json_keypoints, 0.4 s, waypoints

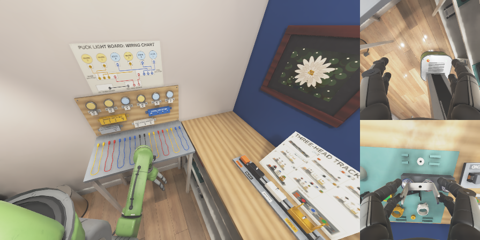R 139 -661 144, -1 -1 -100, 83 56 -1, 73, tips 18 -45 146, 18 44 147, -18 46 147, -18 -47 147. L 394 243 77, 0 0 -100, 0 -100 0, 126, tips 18 74 147, 18 -74 147, -18 -74 147, -18 74 147. Base. Camera 122 18 774, 77 17 -62, 22 -98 0
{"right": {"points": [140.0, -660.2, 264.3, 100.7, -687.1, 144.7, 177.6, -634.6, 143.9], "thumb": [18.5, -44.8, 146.4], "index": [18.4, 44.3, 147.0], "middle": [-18.4, 46.3, 146.9], "ring": [-18.4, -47.0, 146.9]}, "left": {"points": [394.0, 242.6, 196.8, 393.4, 169.9, 76.6, 393.9, 316.0, 77.1], "thumb": [18.4, 74.0, 146.6], "index": [18.4, -74.1, 146.5], "middle": [-18.4, -74.1, 146.5], "ring": [-18.4, 74.1, 146.5]}, "base": [0.0, 0.0, 0.000]}

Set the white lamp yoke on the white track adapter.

{"right": {"points": [136.0, -660.2, 265.1, 96.6, -687.4, 145.4, 174.2, -634.5, 144.7], "thumb": [18.5, -45.4, 146.4], "index": [18.4, 44.6, 147.0], "middle": [-18.4, 33.2, 145.9], "ring": [-18.4, -33.0, 146.0]}, "left": {"points": [390.1, 242.6, 198.2, 390.0, 170.0, 78.0, 390.6, 316.1, 78.4]}, "base": [25.6, 4.7, 0.001]}
